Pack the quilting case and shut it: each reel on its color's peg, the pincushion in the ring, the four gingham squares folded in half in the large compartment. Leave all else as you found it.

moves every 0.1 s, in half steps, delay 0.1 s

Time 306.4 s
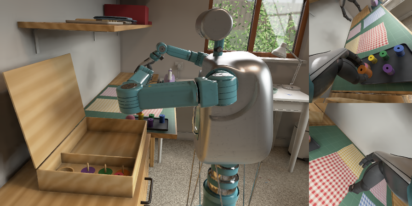C519 R489583620500600500400500497073t515503625i521591625m504591625e583550626 L487600530500600500540500408024t515473624i524434626m507434625e485559437

L490474416499486498500t501487497i499508498m500506498e503480422
L489490407499484498500e509488413
L487498403500482500500e516496409
L487502403500482500500e523500410
L487502403497482499500e530498408
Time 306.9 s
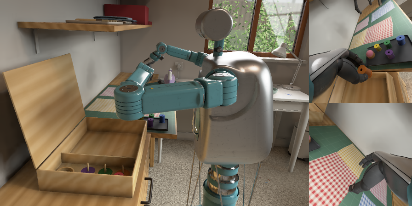C519 R489583620500600500400500497073t515503625i521591625m504591625e583550626 L483595506500600501553501415023t515473624i524434626m507435625e487555415

L487502403497482499500e536496411
L487502403499484498500e544496414
L487500403499484498500e551494412
L488500405500482500500e556492418
L488500405498482501500
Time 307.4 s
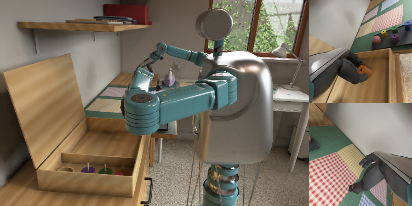C519 R489583620500600500400500497073t515503625i521591625m504591625e583550626 L479595480500600500566500425023t515473624i524434626m507435625e497554391

L487502403497482499500
L487502403499484498500
L490502404500484500500
L494502404500484500500
L503502403500486500500
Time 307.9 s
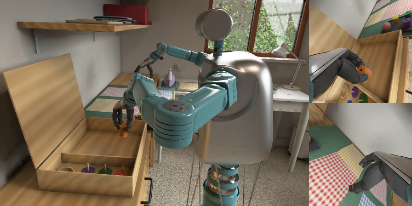C519 R489583620500600500400500497073t515503625i521591625m504591625e583550626 L476595454500600500577500436023t515473624i524434626m507435625e517552371

L511508405500490500500
L516522412499494498500
L514536422499496498500
L508546447
L503550470498498501500t502487497
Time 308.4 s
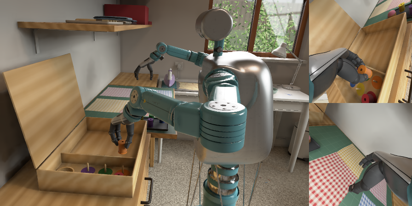C519 R489583620500600500400500497073t515503625i521591625m504591625e583550626 L479601431500600500581500442023t515473624i524434626m507435625e541547359

L502542487
L501530497
L500514500
hold
L500500500
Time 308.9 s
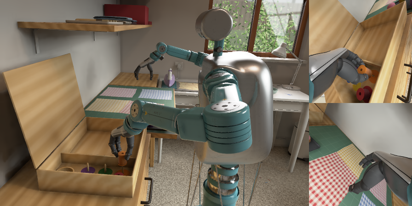C519 R489583620500600500400500497073t515503625i521591625m504591625e583550626 L479609428500600500582500442023t516473624i524434626m507435625e543547359

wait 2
L500502500
L500506500
L499512498
L499514498
L500518500
L500520500
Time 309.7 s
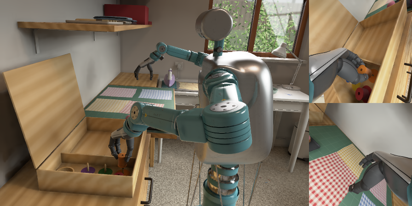C519 R489583620500600500400500497073t515503625i521591625m504591625e583550626 L479611428500600500582500442023t516473624i524434626m507435625e543547359

L500520500
L500518500
L500520500
L500520500
L500518500
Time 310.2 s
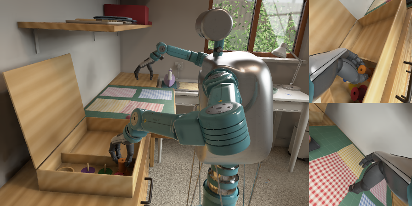C519 R489583620500600500400500497073t515503625i521591625m504591625e583550626 L479617428500600500582500442023t516473624i524434626m507435625e542548359

L500514500
L498510501
hold
L500502500
hold
